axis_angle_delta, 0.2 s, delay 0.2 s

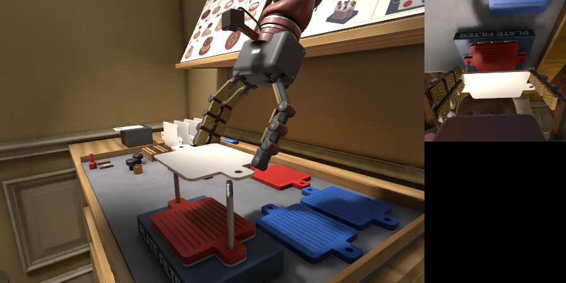R 510 12 149, -51 -8 -86, 16 -99 0, 119. Camera 350 -313 252, 37 90 -23, 92 -39 -4

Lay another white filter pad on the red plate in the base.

position: -1.4 -0.2 -0.2; rotation: -0.41 0.90 0.14 0.5; gripper: 11.5
